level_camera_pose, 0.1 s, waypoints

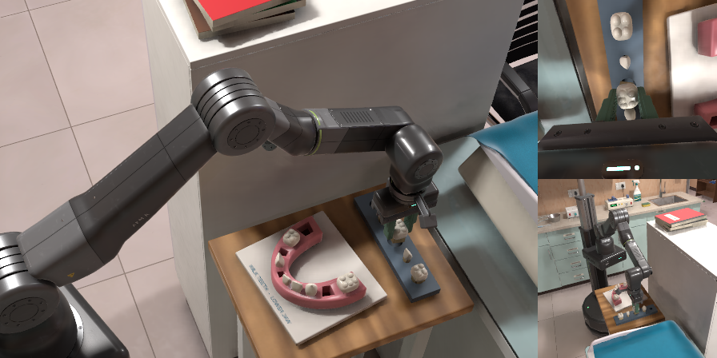R 267 1404 960, 0 100 0, -92 0 -38, 30. Base. Camera 1462, 1 79 61, 100 -2 0
R567851490500600500408500462030 B500500500

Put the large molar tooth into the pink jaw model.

R564838490500600500412500452021 B500499500
